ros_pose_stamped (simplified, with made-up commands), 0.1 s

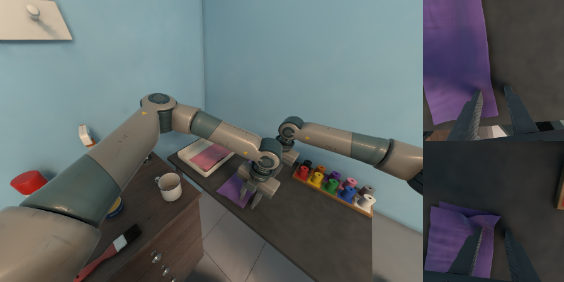R 639 -158 865, 5 8 -100, -52 -85 -9, 39. L 476 -60 864, 4 7 -100, -52 -85 -8, 39. Base. Head 11 36. Camera 141 16 1380, 80 16 -58, 20 -98 0
right_pose: {position: {x: 0.6386, y: -0.1578, z: 0.8647}, orientation: {x: -0.962, y: 0.269, z: -0.012, w: 0.042}}
right_gripper: {position: 0.0394}
left_pose: {position: {x: 0.4761, y: -0.0602, z: 0.8644}, orientation: {x: -0.962, y: 0.268, z: -0.011, w: 0.039}}
left_gripper: {position: 0.0391}
base: {forward: 0.0000, left: 0.0000, turn_left: 0.000}
head: {pan: 0.200, tilt: 0.621}

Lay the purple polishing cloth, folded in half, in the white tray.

right_pose: {position: {x: 0.6422, y: -0.1513, z: 0.8625}, orientation: {x: -0.962, y: 0.269, z: -0.011, w: 0.043}}
right_gripper: {position: 0.0003}
left_pose: {position: {x: 0.4806, y: -0.0535, z: 0.8625}, orientation: {x: -0.962, y: 0.268, z: -0.010, w: 0.040}}
left_gripper: {position: 0.0000}
